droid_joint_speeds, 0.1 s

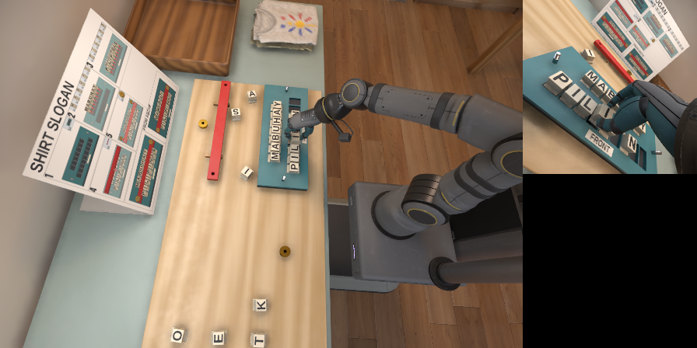R joints 29 -7 -11 128 41 35 -69, 383 -175 61, 1 1 -100, 100 -2 1, 11, tips 13 23 104, 13 56 105, 6 37 55. Torso joints 358. Base. Camera 500 223 739, -4 -38 -93, -100 -7 7

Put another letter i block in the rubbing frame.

[-0.02, 0.04, -0.02, 0.06, 0.10, -0.07, -0.12, 1.00, 0.000, 0.000, 0.000, 0.000, 0.000, 0.000, 0.000, 0.000, 0.000, 0.000, 0.000, 0.000, 0.00]
